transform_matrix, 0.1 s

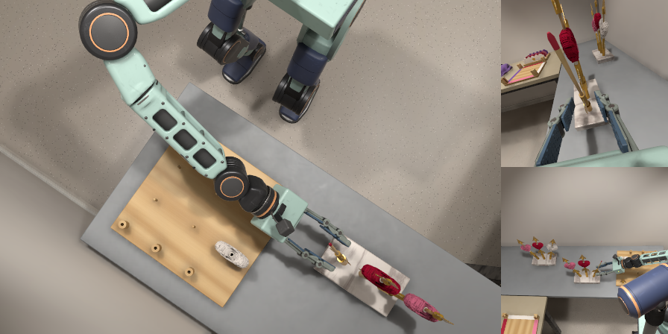R 436 417 875, -2 89 -45, 100 2 -1, 48. Base. Camera 516 261 2158, -10 -6 -99, -57 82 0
matrix: -0.006 1.000 -0.023 0.436 0.449 0.023 0.893 0.417 0.894 -0.005 -0.449 0.875; gripper: 0.048
base: 0.000 0.000 0.000

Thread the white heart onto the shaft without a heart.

matrix: -0.011 1.000 -0.022 0.448 0.456 0.024 0.890 0.380 0.890 0.000 -0.456 0.890; gripper: 0.056
